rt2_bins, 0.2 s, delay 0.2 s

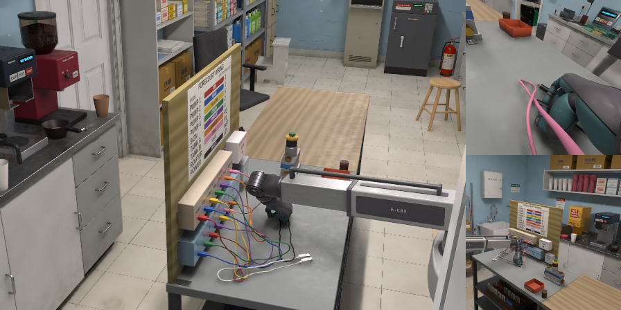R 658 -271 -1, 20 -30 -93, -91 -40 -7, 0, tips 18 37 104, 20 57 102, 6 33 81, -8 30 73, -16 31 64. Base. Camera 354 1509 1028, 24 -89 -40, -96 -27 2

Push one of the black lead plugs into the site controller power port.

0 128 128 141 128 128 128 255 128 126 129 128 129 129 128 128 126 128 127 126 128 128 127 128 128 128
